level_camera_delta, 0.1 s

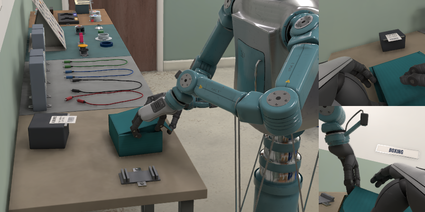R 3 639 1516, -45 53 -72, -62 -76 -17, 86, tips 15 -5 124, 21 96 125, 4 97 125. L -33 641 1443, -13 88 45, 94 -4 35, 46, tips 17 -15 124, 21 -77 125, 4 -77 126. Base. Camera 724, 0 36 93, 100 0 0

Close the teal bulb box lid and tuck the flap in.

R498478499500500500498t500502500i500500500m500500500 L500505501499500500498t497497501i500500500m500500500 B500500500
